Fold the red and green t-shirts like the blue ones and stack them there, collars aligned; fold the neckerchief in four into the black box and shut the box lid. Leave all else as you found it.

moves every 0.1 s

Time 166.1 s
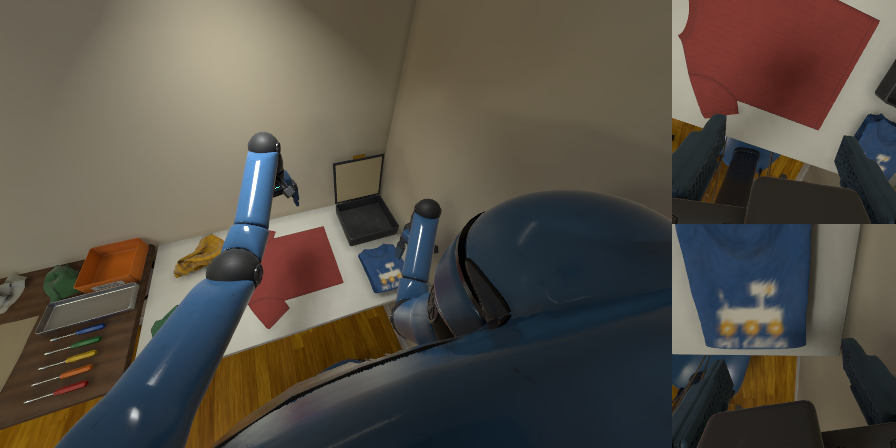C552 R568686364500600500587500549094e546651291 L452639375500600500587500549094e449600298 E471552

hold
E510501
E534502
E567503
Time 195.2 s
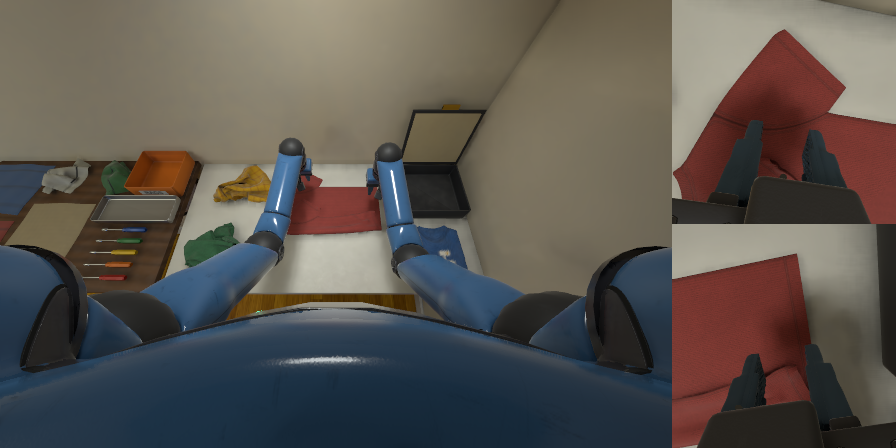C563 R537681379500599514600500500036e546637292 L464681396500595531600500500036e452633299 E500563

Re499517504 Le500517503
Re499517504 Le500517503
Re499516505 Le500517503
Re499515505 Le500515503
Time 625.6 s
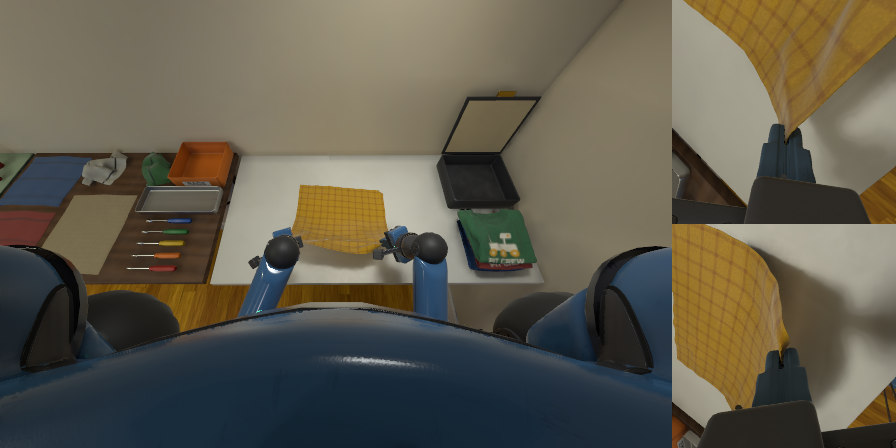C563 R538670319477587543542549423002e553646220 L459670319485587546527549417002e434647226 E500563

R500508476496500498500 L500508476496500499500
R500508476497500498500 L500508477496500498500
R500507478497500499500 L500507478496500498500
R500506480497500499500 L500506480496500499500
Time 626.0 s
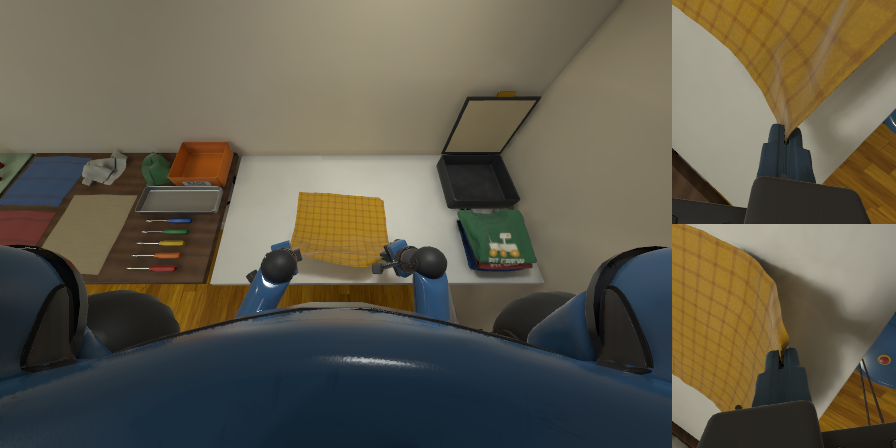C563 R538674309479590539543544421002e554643211 L459673309487590541529543414002e429645219 E500563

R500505484497500498500 L500505484497500499500
R500504487 L500504487498500499500
R500503491498500499500 L500503490498500500500
R500502494 L500502494
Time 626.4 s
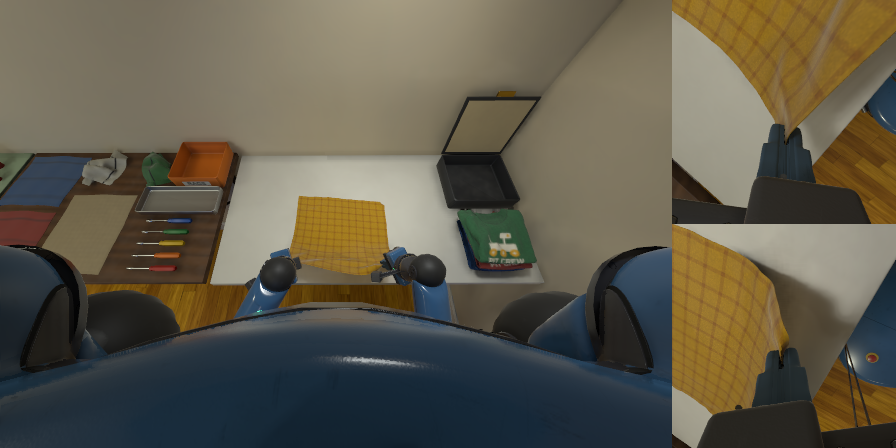C563 R538675304481591536544541420002e556641206 L459675303487591538529541413002e426643216 E500563

L500501497
hold
hold
hold
R500498502499502500500 L500498504499501499500
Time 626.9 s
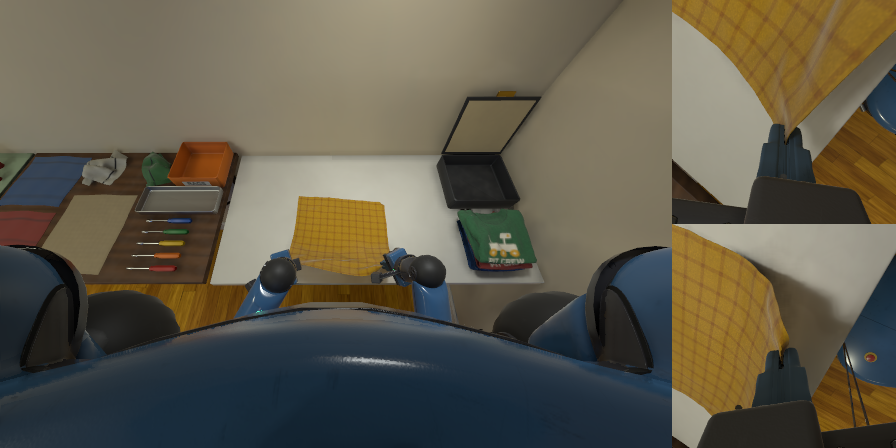C563 R538676304481591536544541420002e556640205 L459675303487592538529540413002e425643215 E500563

R500496506499503500500 L500496509
R501493510498505499500 L501493515498502499500
R501491514497508499500 L501490520497503500500
R501489517497509499500 L501489524497504500500
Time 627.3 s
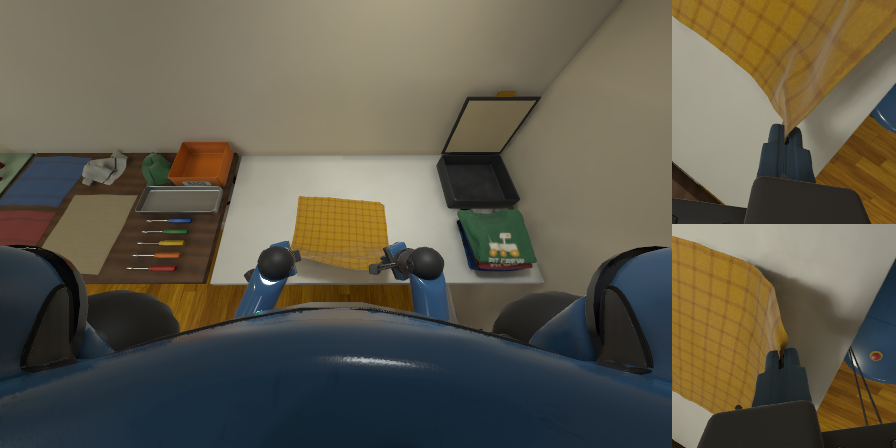C563 R538673308484592535537538415002e557644212 L459672309490593536526537411002e432646221 E500563

R501488519497508499500 L501489527497505499500
R501489519498508499500 L501489526497504499500
R501490518498507499500 L500490524498504500500
R501491517499505499500 L500491522500504500500
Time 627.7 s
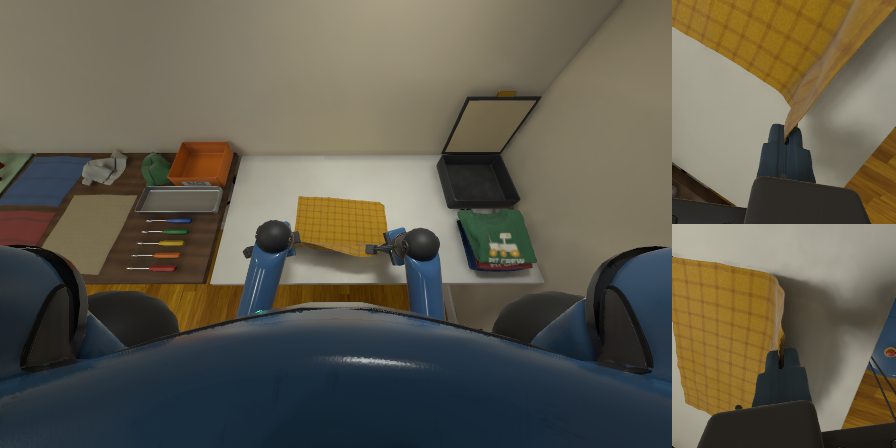C563 R538668316490594533527535410002e556648226 L459668320493594533521534408002e440649234 E500563

R501492517500504500500 L501492519500504500500
R501493517501503500500 L501492518501504500500
R501493518501503500500 L501493519501504500500
R501493518500503500500 L501494519501504500500
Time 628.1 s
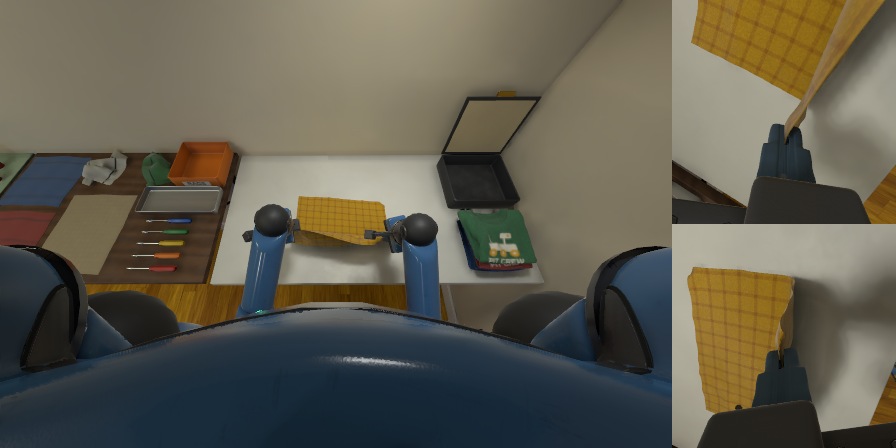C563 R539665324492594534522535409002e554650235 L460664329495594534515534407002e444650243 E500563

R501494518501502500500 L501494519501505500500
R501495518501502500500 L501496519501505500500
R501497519500503500500 L501497519500504500500
R501499519499503500500 L501499520499504500500
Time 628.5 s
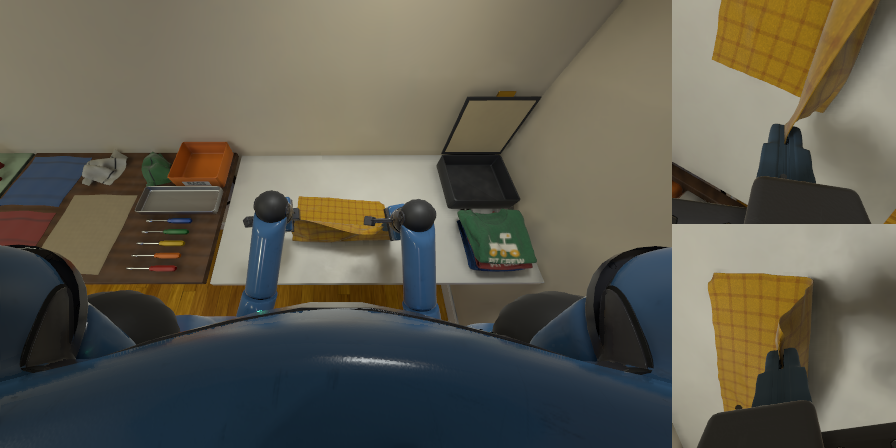C563 R539663332493594535519535408002e553650245 L460663338498594535508535407002e446650251 E500563

R502501519499503500500 L501500521499505500500
R502502519498503500500 L500502521498505500500
R501503520496503499500 L500503520496504500500
R501504520495503499500 L501504520495504500500
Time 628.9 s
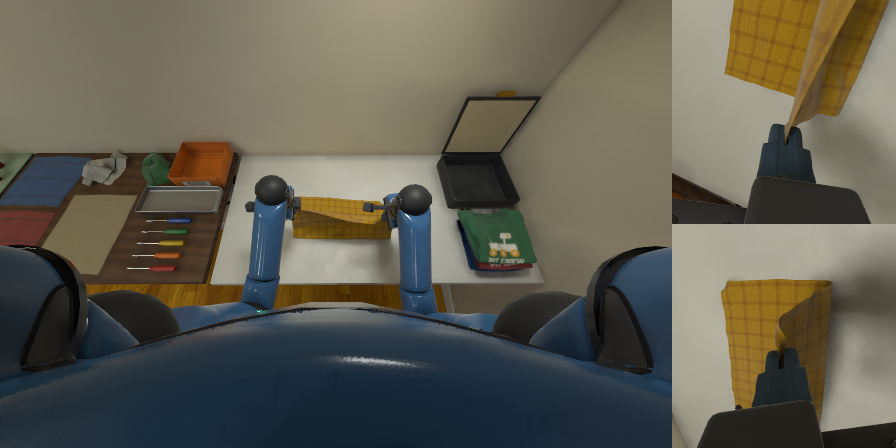C563 R540663340494594532515533407002e551650255 L460663346500595532503532405002e447649261 E500563

R500505519495503499500 L501505521495504500500
R501505518494503499500 L501505520494504500500
R501505518494503499500 L501505519494504500500
R501506518495502500500 L501507519495504500500
